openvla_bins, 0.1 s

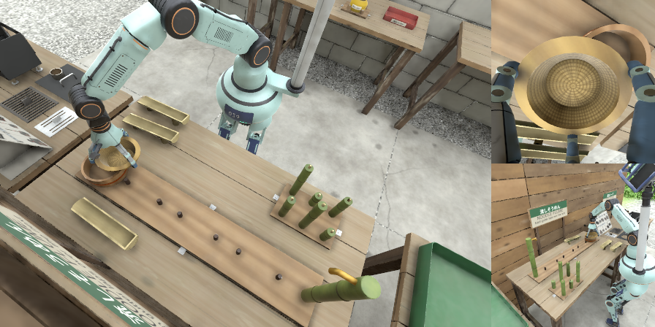R -475 -38 866, -11 53 84, -83 -52 22, 142, tips 0 -84 145, 74 42 145, -74 41 145. Base. Camera 891, 11 -53 -84

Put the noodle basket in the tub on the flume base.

119 130 127 128 128 128 248 128 128 128 128 128 128 128 128 128 128 128 128
